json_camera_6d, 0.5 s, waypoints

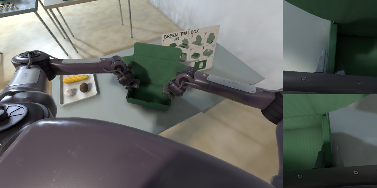R 188 -6 701, 9 12 99, 98 19 -11, 9. L -60 -58 730, 9 12 99, 97 19 -12, 9. Base. Camera 1440, 0 -50 -87
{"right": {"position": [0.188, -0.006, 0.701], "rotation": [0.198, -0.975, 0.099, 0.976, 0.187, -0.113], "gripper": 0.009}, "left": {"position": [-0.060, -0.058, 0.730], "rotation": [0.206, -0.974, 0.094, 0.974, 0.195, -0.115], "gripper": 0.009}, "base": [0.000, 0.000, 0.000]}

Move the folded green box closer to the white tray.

{"right": {"position": [0.094, -0.062, 0.733], "rotation": [0.093, -0.990, 0.102, 0.995, 0.088, -0.049], "gripper": 0.000}, "left": {"position": [-0.158, -0.089, 0.748], "rotation": [0.098, -0.990, 0.104, 0.994, 0.092, -0.057], "gripper": 0.000}, "base": [0.000, 0.000, 0.000]}
